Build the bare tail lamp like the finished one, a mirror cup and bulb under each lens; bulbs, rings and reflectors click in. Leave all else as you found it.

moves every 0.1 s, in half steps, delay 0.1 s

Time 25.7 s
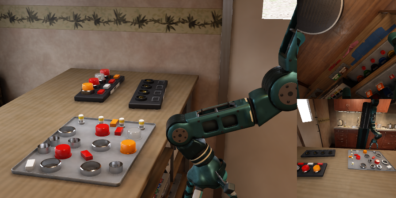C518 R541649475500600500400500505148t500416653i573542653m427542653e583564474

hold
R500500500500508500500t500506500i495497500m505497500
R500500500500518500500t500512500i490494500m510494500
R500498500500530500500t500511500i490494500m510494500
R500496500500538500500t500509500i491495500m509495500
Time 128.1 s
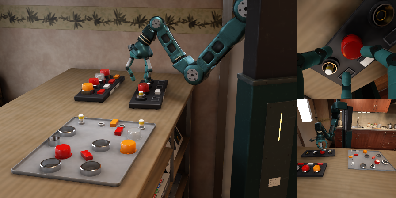C518 R494612676501600500599499511056t500464652i532518653m469518653e553602656

R470492398500470500500
R473502395500470500500
R479506393500470500500
R485506393498468501500
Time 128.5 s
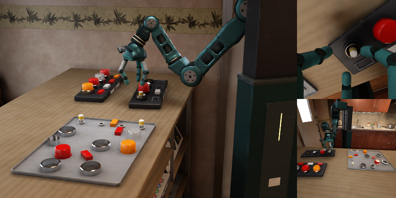C518 R488611655501600500595499532056t500464652i532518653m469518653e548601648

R492506393498468501500
R496508394498470501500
R502506392500470500500
R508506392500470500500
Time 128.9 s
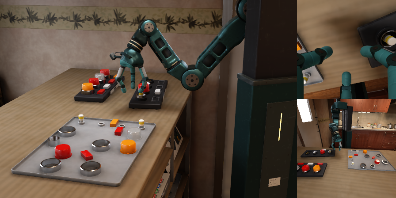C518 R487612632500600500585499552056t500464652i532518653m469518653e547602637

R513506392498470501500
R518508395498468501500
R525508397498468501500
R529510398498470501500
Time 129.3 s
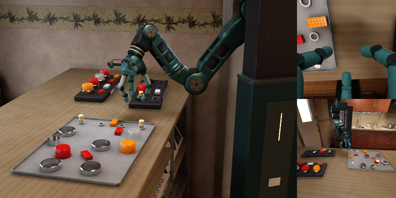C518 R490614609500600501571499571056t500464652i532518653m469518653e548603627

R530516408500472500500
R529524423500476500500
R521528449497484499500
R512526473497492499500
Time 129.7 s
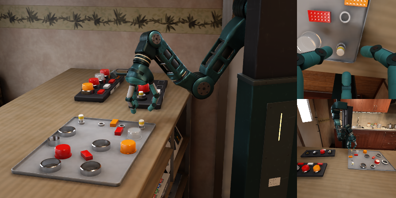C518 R496618590500600501556499583056t500464652i532518653m469518653e552605618

R505518490
R501510497500498500500
R500502500
hold
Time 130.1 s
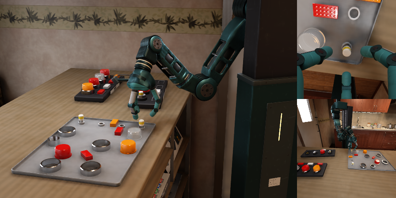C518 R497621588500600500554499584056t500464652i532518653m469518653e554606617

Rt500501500i499500500m501499500
Rt500506500i494497500m506497500
Rt500512500i490494500m511494500
Rt500512500i489494500m511494500
Rt500502499i497498499m504498499
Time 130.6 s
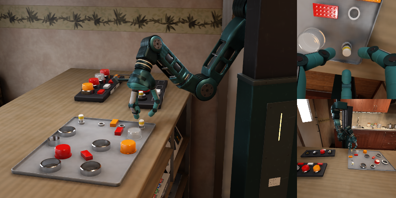C518 R497621588500600500554500584041t500472653i525515653m475514653e554606618

Rt500506498i492495497m508495497
Rt500501500i499500500m501499500
Rt500505499i495497498m506497498
Rt500506498i492495497m508495497
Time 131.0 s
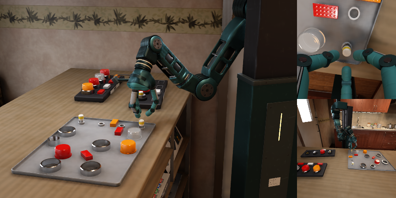C518 R497621588500600500554500584028t500477652i519511651m481511652e554606618

Rt500499500i500500501m500500501
Rt500502499i497498499m503498499
Rt500498502i504502502m495503502
Rt500501500i498499499m502499499
R500506500t500504498i494496497m506496497
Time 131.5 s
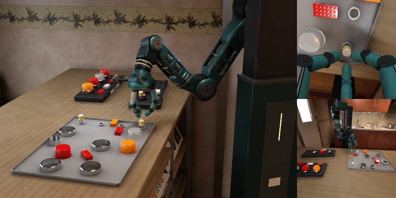C518 R497621588500600500554500584022t500479651i516509651m484509651e554606618

R499516503t500499501i502501502m497502502
R499524503m495503502
R501526502
R500524500
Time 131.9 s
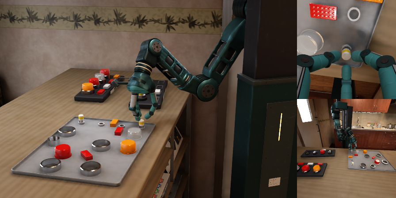C518 R497624589500600500554500584024t500479652i517510652m483510652e555607618

R500518500
R500512500
hold
R500502500
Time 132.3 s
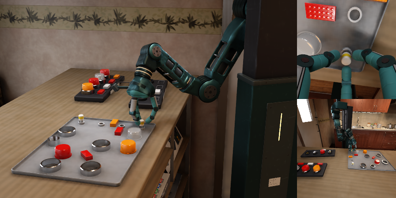C518 R497628589500600500554500584026t500478652i518510653m481511652e557608619

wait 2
Ri499499500
Rt500505500i495497500m504498500
hold
Rt500505500i495497500m504498500
Rt500505500i495497500m504498500
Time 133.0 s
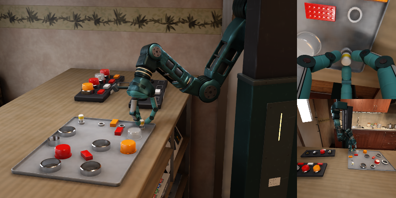C518 R497628589500600500554500584020t500482652i515509653m483510652e558608619

Rt500505500i495497500m504498500
Rt500501500i498499499m501500500
Rt500517490i478487484m521488486
Rt500531478i462478464m537479467
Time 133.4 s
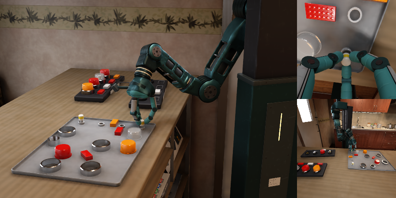C518 R497628589500600500554500584015t500485653i512507654m485509653e558608619

Rt500539468i456475449m544474451
Rt500537470i457475451m543475453
hold
Rt500534474i459476457m541476458
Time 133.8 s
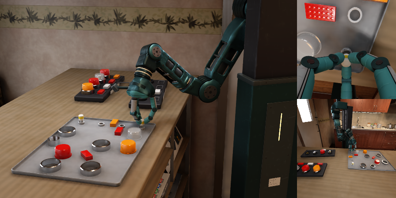C518 R497628589500600500554500584010t500487651i510506651m487508651e558608619

Rt500529479i463479465m537479466
Rt500526482i466481470m534480471
hold
R500492500
R500478500
R496466508500504500500
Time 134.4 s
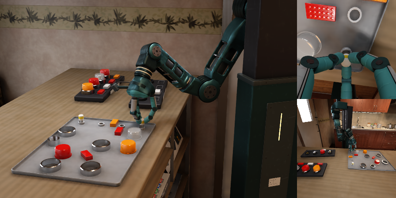C518 R497627589500600500554500584011t500487651i510506652m487508651e557608619

R491460522500508500500
R480460542500512500500
R470462563500518500500
R463470580500522500500
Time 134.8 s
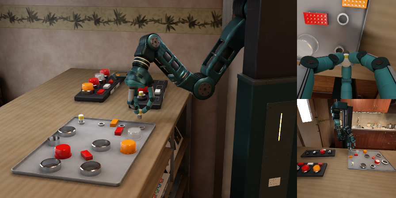C518 R494619595500600500559500581011t500487651i510506652m487508651e553606620

R463478592500526500500
R468480601500528500500
R474482604502528499500
R478482604502528499500
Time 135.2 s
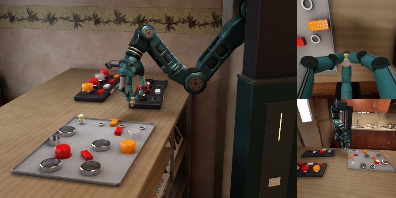C518 R486614615500600499574500568011t500487651i510506652m487508651e547603627

R482482603502526499500
R487482606500526500500
R493482606500526500500
R499482606502528499500
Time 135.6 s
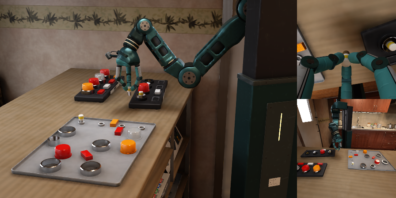C518 R483610637501600499585500552011t500487651i510506652m487508651e544600638

R503482604502528499500
R510482604501526502500
R514482605501526502500
R520486605502526499500t500527483i466482471
